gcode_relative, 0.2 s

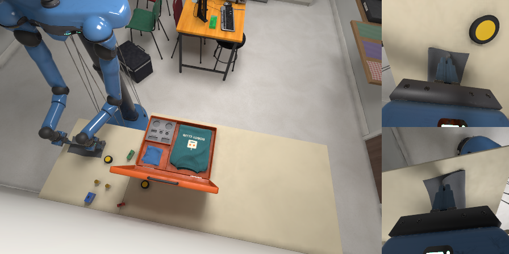R 467 -130 68, -11 0 -99, -99 0 11, 3. L 458 95 67, -12 0 -99, 99 0 -12, 2. Base. Camera 793 766 1377, -43 -3 -90, -18 98 5

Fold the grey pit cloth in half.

T1 G91 G1 X13.1 Y-0.4 Z-10.6 A-0.1 B0.6 C0.0 S5.6
T2 G91 G1 X12.3 Y0.2 Z-10.4 A-0.1 B0.5 C0.0 S0.0
